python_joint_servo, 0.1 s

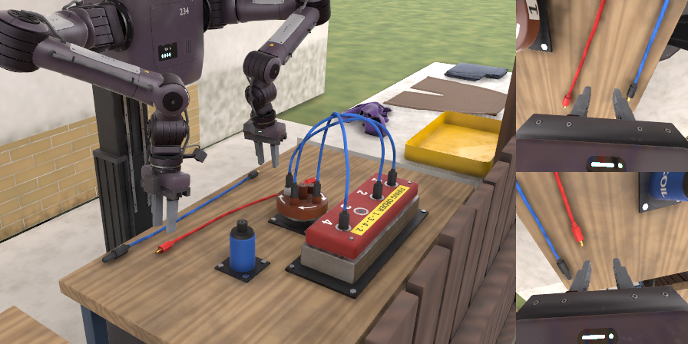R joints 106 63 -128 120 -73 -13 63, 382 -322 962, 4 -17 -98, 99 -13 7, 36. L joints 96 26 -119 119 -73 -9 95, 350 124 944, 3 15 -99, -100 -6 -4, 36. Torso joints 828. Base. Camera 1112 -1008 1534, -52 74 -42, 82 58 1
right.servo_j([1.854, 1.108, -2.228, 2.100, -1.274, -0.230, 1.092])
right.gripper.move(0.036)
left.servo_j([1.683, 0.445, -2.075, 2.081, -1.275, -0.153, 1.663])
left.gripper.move(0.036)
torso.move(0.828)
base.move(0.000, 0.000, 0.000)

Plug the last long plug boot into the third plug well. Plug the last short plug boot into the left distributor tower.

right.servo_j([1.816, 1.049, -2.312, 2.190, -1.350, -0.360, 1.205])
left.servo_j([1.718, 0.268, -2.173, 2.103, -1.296, -0.102, 1.819])
torso.move(0.827)
